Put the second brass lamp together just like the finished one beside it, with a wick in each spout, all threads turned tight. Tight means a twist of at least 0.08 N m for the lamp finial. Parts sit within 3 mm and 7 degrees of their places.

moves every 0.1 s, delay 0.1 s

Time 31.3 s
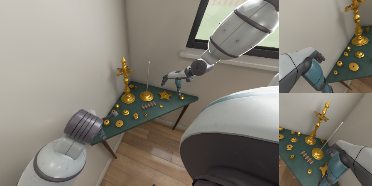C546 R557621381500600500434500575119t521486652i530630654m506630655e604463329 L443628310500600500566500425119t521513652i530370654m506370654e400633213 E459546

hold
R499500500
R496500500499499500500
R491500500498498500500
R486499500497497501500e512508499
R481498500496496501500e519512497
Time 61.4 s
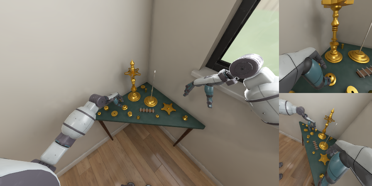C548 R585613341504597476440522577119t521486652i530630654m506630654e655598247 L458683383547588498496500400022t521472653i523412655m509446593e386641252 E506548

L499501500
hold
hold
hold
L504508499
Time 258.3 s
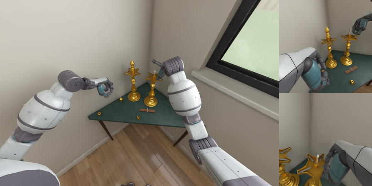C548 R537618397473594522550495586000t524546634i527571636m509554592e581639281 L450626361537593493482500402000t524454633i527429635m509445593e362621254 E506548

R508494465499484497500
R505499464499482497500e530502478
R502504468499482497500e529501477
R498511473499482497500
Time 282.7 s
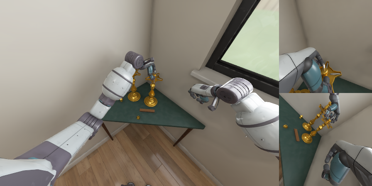C548 R593627352530594517450500586000t524545633i527571636m509555593e651609231 L529620402547588491479501402026t524474634i525410635m509445588e431629307 E506548

hold
hold
L493495500
L485491499500499500500
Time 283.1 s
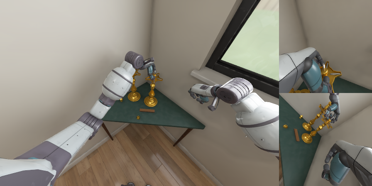C548 R593627352530594517450500586000t524545633i527571636m509555593e650609231 L528619402547588490479500402025t524474634i525410635m509446592e431629307 E506548

L477489496500497500500
L472491491500495500500t500502500i500498500
L467497482500492501500
L464505474500490501500e470513474
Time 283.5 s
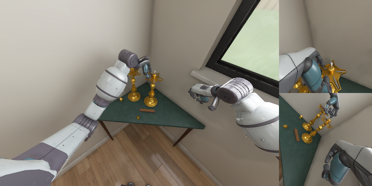C548 R593627352530594517450500586000t524545633i527571636m509555593e651609231 L518615399547588494485501401026t524474634i525409635m509446592e425630305 E506548

L468513472500491501500
L475518474500492501500
L482522477499493501500
L485524479499495501500
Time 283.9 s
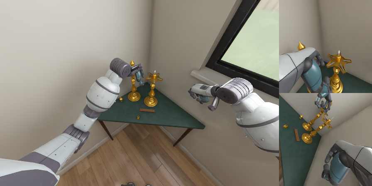C548 R594627352530594517450500586000t524545633i527571636m509555593e651609231 L505621388547588501499501400028t524475634i525408635m509446592e414636292 E506548

L485530478499495501500
L484537474499495501500
L485542472500495501500
L487544474500496501500
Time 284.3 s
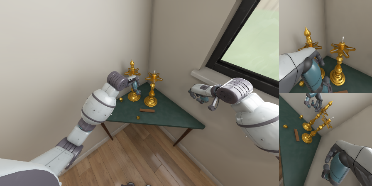C548 R593627352530594517450500586000t524545633i527571636m509555593e650609230 L498635378546589504507500400028t524475634i525408635m509446593e408643277 E506548

L489546475499497501500
L490547477499497501500e487508459
L491549478500498501500e488506460
L492549479500499501500e490506461
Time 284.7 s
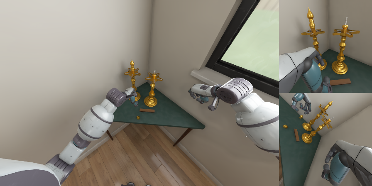C548 R593627352530594517450500586000t524545633i527571636m509555593e650609231 L494655367545589505512500401028t524475634i525408635m509446593e402648258 E506548

L493550479500499501500e494506463
L495550481500499501500e496504466
L497550484500499501500e499504470
L499546487e503504475
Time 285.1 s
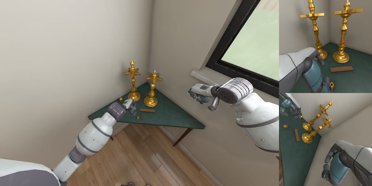C548 R593627352530594517450500586000t524545633i527571636m509555593e651609231 L491677359543590506513500401028t524475634i525408635m509446593e400650242 E506548

L501537490500499500500e505504481
L503523495e507503489
L502512498500499501500e505502495
hold
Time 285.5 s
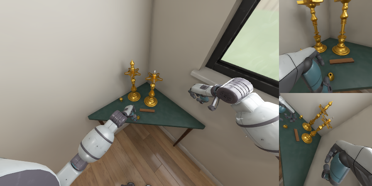C548 R593627352530594517450500586000t524545633i527571636m509555593e651609231 L492690355543590506514500401028t524475634i525408635m509446593e401652234 E506548

hold
L500500500
hold
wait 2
L504507501
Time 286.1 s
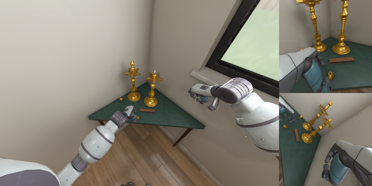C548 R593627352530594517450500586000t524545633i527571636m509555593e651609231 L492691355542590506514500401028t524475634i525408635m509446593e402652234 E506548

L509516501
L511522501
L512523501
L509519501
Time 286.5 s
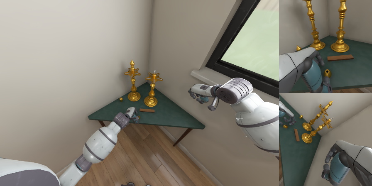C548 R593627352530594517450500586000t524545633i527571636m509555593e650609231 L495698356542590506514500401028t524475634i525408635m509446593e405654234 E506548

L506513501
L503506500
hold
Lt500497500i500503500
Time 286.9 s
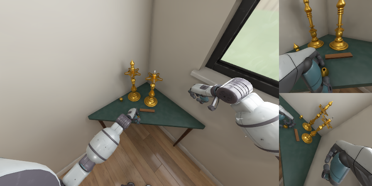C548 R593627352530594517450500586000t524545633i527571636m509555593e651609231 L498702357542590506514500401027t524475633i525408635m509446593e409655234 E506548

Lt500495500i500505500
hold
Li500504501
Lt499497501i500504501
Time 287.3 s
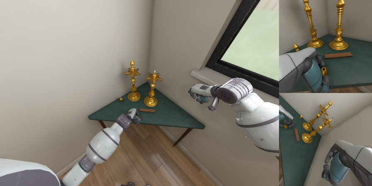C548 R593627352530594517450500586000t524545633i527571636m509555593e650610231 L498702356542590506514500401022t525472633i525413634m509446593e409655234 E506548

Li500504501
Lt499497500i500505500
Lt499497500i500505500
Lt499496500i501505500
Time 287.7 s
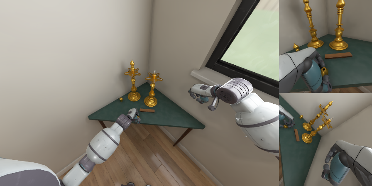C548 R593627352530594517450500586000t524545633i527571636m509555593e651610231 L498702356542590506514500401017t525470633i526417635m509446593e409655234 E506548

Lt499500500i500500501
Lt500496499i501504498m500500499
Lt500490497i501509496m500500496
Lt500485496i502513494
Lt500487496m500500496
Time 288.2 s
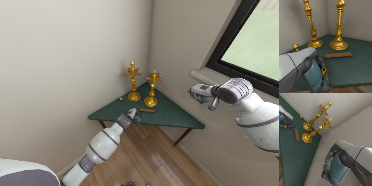C548 R593627352530594517450500586000t524545633i527571636m509555593e651609231 L498702356542590506514500401014t526468633i526419635m509446590e409655234 E506548

Lt500485495i503515494m500500496
Lm500500496
Lm500500496
hold
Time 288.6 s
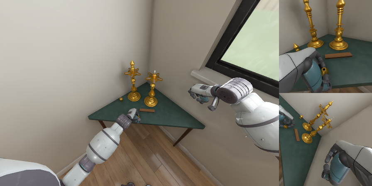C548 R593627352530594517450500586000t524545633i527571636m509555593e651609231 L498702356542590506514500401014t526467633i527419635m509446585e409655234 E506548

Li502516493m500500496
L499501500
L499495500
L499484500500501500500m500499498
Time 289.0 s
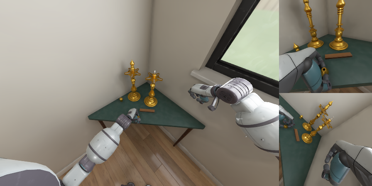C548 R593627352530594517450500586000t524545633i527571636m509555593e650609231 L498702356542590506514500401014t525467634i526419636m509446581e409655233 E506548

L500470499500502500500t500489496i502512495m500499498e488495509
L502458499500504500500t500492496i501510496m500499498
L504450500500505500500t501490496i502511495
L506445502500505499500t501489495i502513494
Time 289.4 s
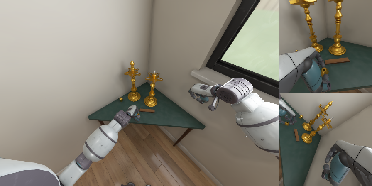C548 R593627352530594517450500586000t524545633i527571636m509555593e651609231 L498687356542590505510501401014t525467634i526419636m509445579e405653237 E506548

L508445503499505499500t501487494i503514493
L509445505499506500500t501485494i503515493e495493534
L510445507500507500500e497491539
L511446511500507500500e502491542
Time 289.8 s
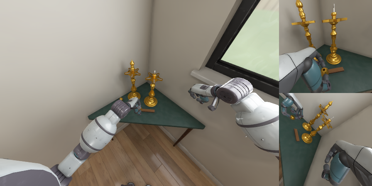C548 R593627352530594517450500586000t524545633i527571636m509555593e650609231 L501664357543590502503501400014t525467634i526419636m509445579e403651247 E506548

L513446514499506500500e508490545
L514447516499506500500e512489548
L515449519500507500500e514487550
L515454521499506500500e515486548
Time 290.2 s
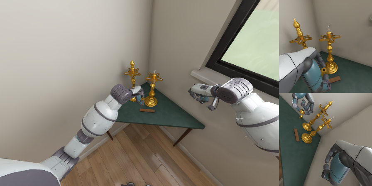C548 R593627352530594517450500587000t524545633i527571636m509555593e651609231 L507641363543590498493501400014t524467634i526419636m509445579e405647266 E506548

L514458522499505500500
L513465521500505500500
L512472519500504500500
L513472521500504499500
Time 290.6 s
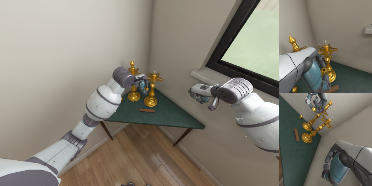C548 R593627352530594517450500587000t524545633i527571636m509555593e650609231 L513624372542590494486500401014t524467634i526419636m509445579e412640285 E506548

L514470526500504500500
L515470529500505500500
L516473530501505500500
L514478528501504500500
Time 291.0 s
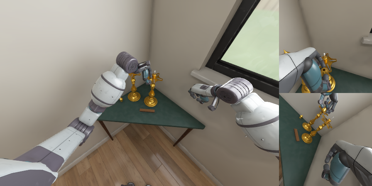C548 R593627352530594517450500587000t524545633i527571636m509555593e650609231 L519612383542590491479500402014t524467634i526419636m509445579e420632300 E506548

L513482525500503499500
L512486525500503499500
L513489527501503500500
L512493525501503500500
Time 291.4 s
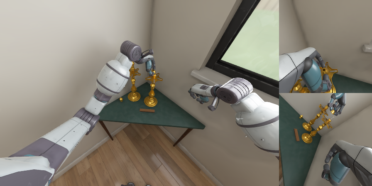C548 R593627352530594517450500587000t524545633i527571636m509555593e651609231 L525605395542590488473500404014t524467634i526419636m509445579e427625311 E506548

L509501520501503500500
L506505512
hold
L500500500
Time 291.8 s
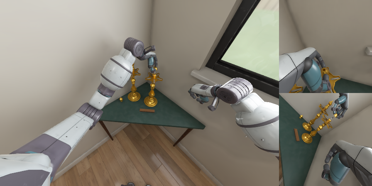C548 R593627352530594517450500586000t524545633i527571636m509555593e650609230 L528605402541590487470500405014t524467634i526419636m509445579e431620316 E506548

hold
Lt502485494
hold
hold
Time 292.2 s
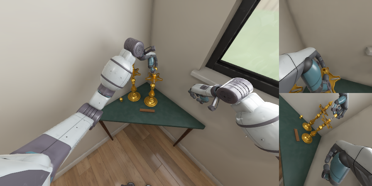C548 R593627352530594517450500586000t524545633i527571636m509555593e651609231 L528605402541590488470501405014t525467634i526419636m509445579e431620316 E506548

L500501501
L500503501
L501504501
L500505501
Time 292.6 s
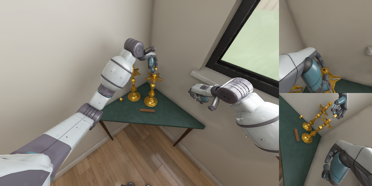C548 R593627352530594517450500586000t524545633i527571636m509555593e651609231 L528606402541590488470501405014t525467634i526419636m509445579e431621316 E506548

L500505500
L500506500
L500506500
L500505500
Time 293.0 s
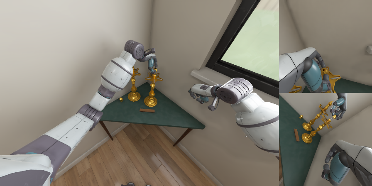C548 R593627352530594517450500586000t524545633i527571636m509555593e651609231 L528608403541590488470501405014t525467634i526420636m509445579e431621315 E506548

hold
hold
L499508500
L499516500
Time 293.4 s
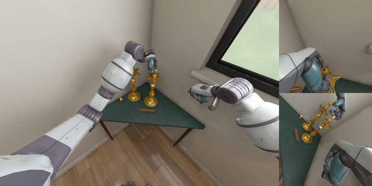C548 R593627352530594517450500586000t524545633i527571636m509555593e651609231 L528609402541590488470501405014t525467634i526420636m509445579e431622314 E506548

L500517499
L500515499499500500500t501489496i501511495
L501509500t500496499i500504499
Lt499500500i501500500
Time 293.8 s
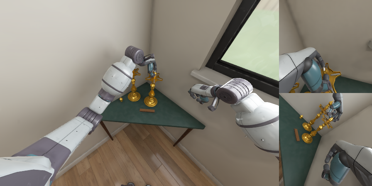C548 R593627352530594517450500586000t524545633i527571636m509555593e650609230 L528615402541590487470500405014t526467634i526419636m509445579e430625311 E506548

Lt499501500i500499500
hold
Lt500502500i500499500
Lt500504500i500497500
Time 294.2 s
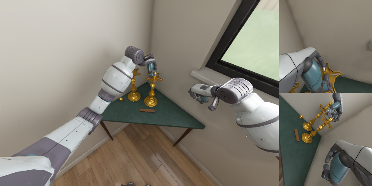C548 R593627352530594517450500586000t524545633i527571636m509555593e651609231 L528615402541590487470500405016t525468634i526418636m509445579e430625312 E506548

Lt500508501i499492499m500501504
Lt499509500i498490499m500500507
Lt499504499i499493499m500500507
Li499498500m500500508
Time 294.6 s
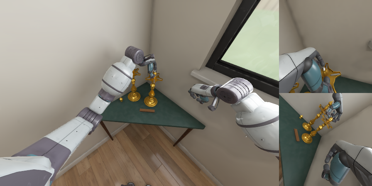C548 R593627352530594517450500586000t524545633i527571636m509555593e651609231 L528615402541590487470500405029t525477634i525409635m509445584e430625311 E506548

Lm499500507
Lt500499500m499501506
hold
hold
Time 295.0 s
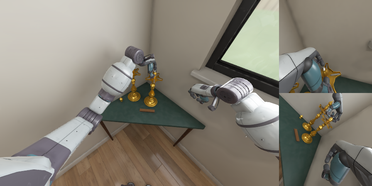C548 R593627352530594517450500586000t524545633i527571636m509555593e651609231 L528615402541590487470500405028t524476633i524409635m508446592e430625311 E506548

L495497499
L491494498500501501500
L492495498
L497499499500500500500
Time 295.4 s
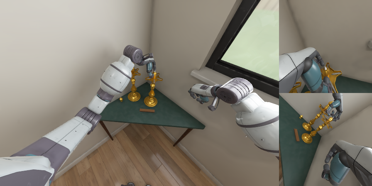C548 R593627352530594517450500586000t524545633i527571636m509555593e651609231 L526614402540591487469500405028t524475633i524409635m508446592e429624311 E506548

hold
hold
hold
Lt500502504i499496506
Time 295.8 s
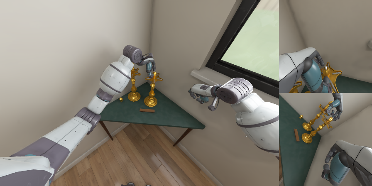C548 R593627352530594517450500586000t524545633i527571636m509555593e650609231 L526614401541590487470500405028t524475633i524409635m508446592e428624311 E506548

Lt500512515i497484516
Lt499525519i497471517
Lt501531514i499472511
Lt498526505i500480502
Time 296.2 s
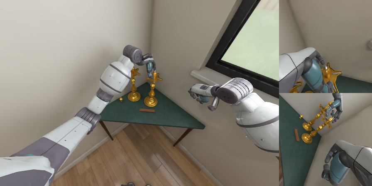C548 R593627352530594517450500586000t524545633i527571636m509555593e651609231 L526614401541590487470500405057t524493651i521384653m508446592e428624311 E506548

Li501491499
Lt497506499
hold
Lt499501500
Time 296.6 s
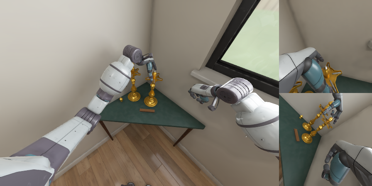C548 R593627352530594517450500586000t524545633i527571636m509555593e651609231 L526614401541590487470500405084t522513652i522371653m508446592e428624311 E506548

hold
hold
L495497498t500499501i499502501
L489495495500500501500t500495501i499505501
L485495493501501502500t500492501i499509501
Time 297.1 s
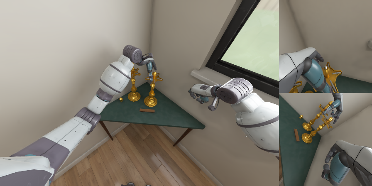C548 R593627352530594517450500586000t524545633i527571636m509555593e650609231 L525613401541590487470500405084t521514652i522372653m508446593e428624311 E506548

L485497493t500489501i500510501
L486498492500501501500t500489501i500510500
L486498492500501501500t500491500i500510500
L485499492500501502500t500496499i500510500
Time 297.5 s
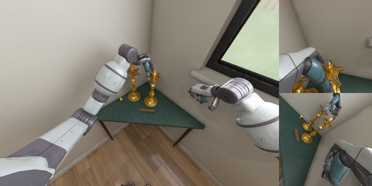C548 R593627352530594517450500586000t524545633i527571636m509555593e651609231 L519612398539591488469501405067t521502654i521384655m508446593e423625310 E506548

L486500492500501502500t500498498i500511500
L486501492500501502500t500496499i500511500
L486502491500501502500t500492500i500511500
L486503491500501502500t500490500i500511500
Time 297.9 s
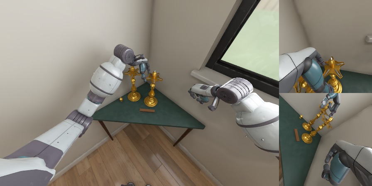C548 R593627352530594517450500586000t524545633i527571636m509555593e651609231 L512612394536592488468500405054t521496653i521398655m508446593e417625307 E506548

L486504491501501502500t500489500i500505500
L486504492t500489500i500505500
L487505492500502501500t500489500
L487506492500502502500t500499500i500505500
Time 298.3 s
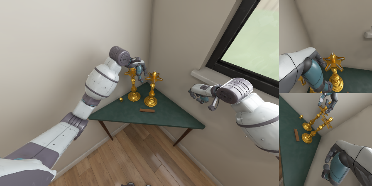C548 R593627352530594517450500586000t524545633i527571636m509555593e651609231 L506613390534593489466501406037t521484653i521406655m508446592e411626304 E506548

L487506492500501502500t501492499i502512498m501500498
L487507492500501502500t500499500i500501500m500499501
L486508493501501502500t500496500i500497500
L487508494501501502500
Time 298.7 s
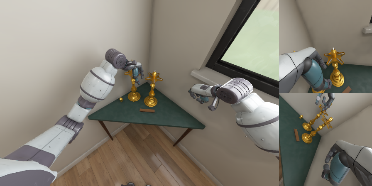C548 R593627352530594517450500586000t524545633i527571636m509555593e651609231 L500616387531594488464500407025t522476653i523415654m509446591e406627300 E506548

L487508494500501502500
L488509494500502502500
L488510494501502502500
L488511495501501503500
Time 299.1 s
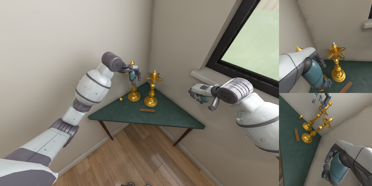C548 R593627352530594517450500586000t524545633i527571636m509555593e651609231 L495620384528595489463500407028t521476653i522409655m508445593e401628296 E506548

L488511496
L489511496501501502500
L488511497501501502500
L488512497501501502500
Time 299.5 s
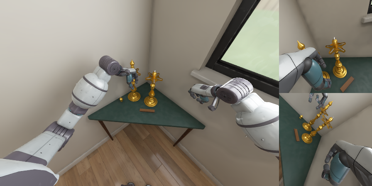C548 R593627352530594517450500586000t524545633i527571636m509555593e651609231 L489624382525596490461500408028t521476653i522409655m508445593e396628292 E506548

L489513498501501502500
L489512499501501502500
L489513499500501502500
L490513499500501502500
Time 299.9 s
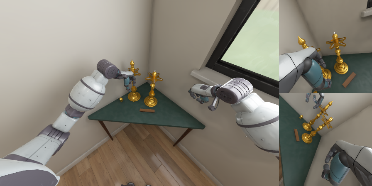C548 R593627352530594517450500586000t524545633i527571636m509555593e651609231 L484630381522597491460501408028t521476653i522409655m508445593e392629288 E506548

L490513500501501502500
L490513501501500503500
L490514501501500502500
L491514502501501502500
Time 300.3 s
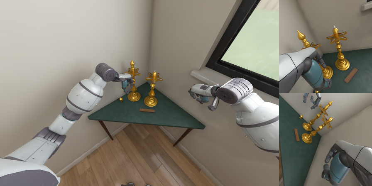C548 R593627352530594517450500586000t524545633i527571636m509555593e651609231 L480636381518598492459500409028t521476653i522409655m508445593e389629284 E506548

L491514502501501502500
L491513503501500502500
L491514504501500502500
L491514504501501502500
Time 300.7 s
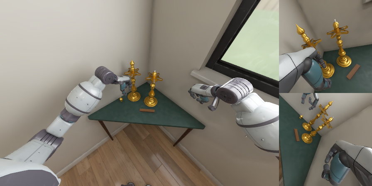C548 R593627352530594517450500586000t524545633i527571636m509555593e651609231 L476642382515599493458500409028t521476653i522409655m508445593e386629282 E506548

L492514504501501502500
L492514505
L492514505501500502500
L492513506501500502500
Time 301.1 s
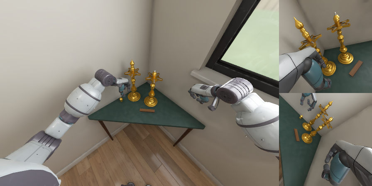C548 R593627352530594517450500586000t524545633i527571636m509555593e651609231 L472648384513599494457500410028t521476653i522409655m508445593e385629280 E506548

L493513506501500502500
L493514506
L493514506501501501500
L493513507501501502500
